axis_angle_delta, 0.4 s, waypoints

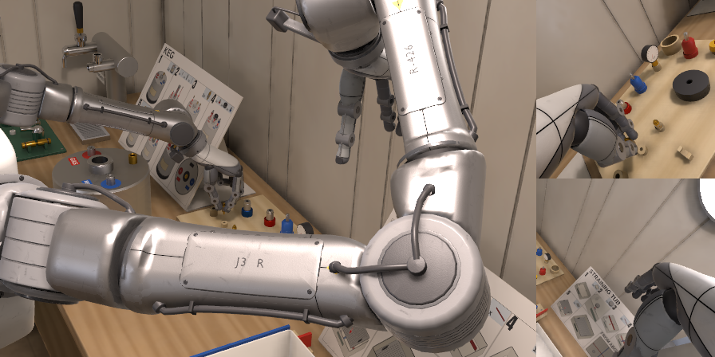R 499 -333 538, 0 0 -100, 100 0 0, 104, tips 9 -10 133, 25 112 135, 7 113 135, -11 113 131. L 806 248 70, 0 0 -100, -78 62 0, 1, tips 17 -41 135, 26 -58 135, 7 -58 136, -11 -44 66. Base. Camera -278 -866 980, 65 59 -48, 68 -73 3

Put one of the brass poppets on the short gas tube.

right position: 0.0 0.0 0.0; rotation: -0.46 -0.89 0.04 0.1
left position: -3.5 2.8 12.4; rotation: -0.01 -0.04 -1.00 19.2; gripper: 0.0; thumb: 0.1 -0.6 -0.2; index: -0.1 0.2 -0.1; middle: 0.0 0.3 -0.2; ring: 0.0 0.0 0.0
base: 0.0 0.0 0.0
